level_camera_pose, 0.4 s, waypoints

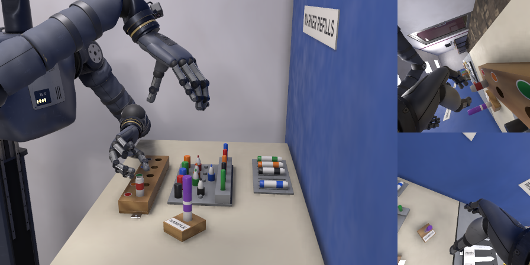R -45 193 820, 0 100 0, 92 0 -39, 96, tips 15 -12 123, 21 106 124, 4 106 125, -13 107 122, -28 104 102. L -157 414 987, 61 37 -71, 75 1 66, 29, tips 15 -25 124, 24 -69 125, 6 -69 126, -10 -40 66, -21 -39 59. Base. Camera 517, 0 31 95, 100 1 0
R489548455500600500592500461096t500500500i500500500m500500500r500500500l500500500 L461603497561537429575501566029t500500500i500500500m500500500r500500500l500500500 B500500500

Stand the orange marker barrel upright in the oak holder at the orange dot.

L474597505561550438568506573029i500501500r500500499
